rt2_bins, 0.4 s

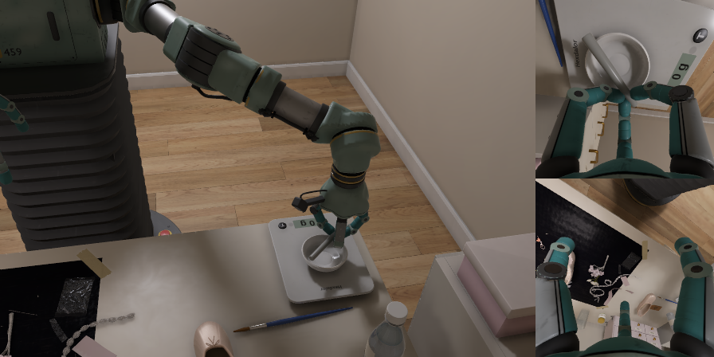R 445 -22 274, 0 0 -100, 0 100 0, 142, tips 0 -82 147, 71 41 147, -71 41 147. L 537 571 63, 0 0 -100, -77 -64 0, 6, tips 0 17 133, 7 -5 133, -7 -4 133. Camera 1164 290 761, -75 16 -64, 19 98 3

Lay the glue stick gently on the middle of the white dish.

0 128 128 128 128 128 128 0 128 128 128 128 128 128 128 128 128 127 126 118 128 128 128 255 128 128 128 128 128 128 128 128 128
